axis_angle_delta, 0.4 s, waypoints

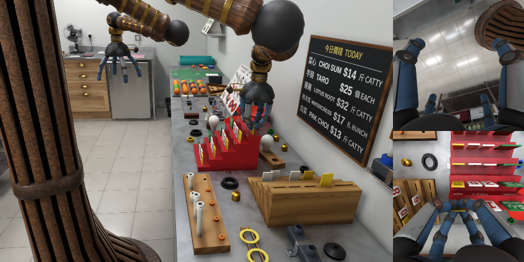R 625 -233 195, -1 2 -100, 93 37 -1, 6, tips 0 -12 178, 11 -1 179, -1 13 178, -12 1 178. L 299 503 278, 0 0 -100, 0 -100 0, 195, tips 0 110 179, 110 0 179, 0 -110 179, -110 0 179. Base. Camera -86 -1006 602, 46 79 -39, 87 -50 2

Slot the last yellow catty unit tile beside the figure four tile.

right position: 0.0 0.0 -0.1; gripper: 1.0; thumb: 0.0 -0.3 0.0; index: 0.3 0.0 0.0; middle: -0.1 0.3 -0.1; ring: -0.2 0.0 0.0
left position: 0.0 0.0 0.0; rotation: -0.62 -0.78 -0.05 0.1
base: 0.0 0.0 0.0
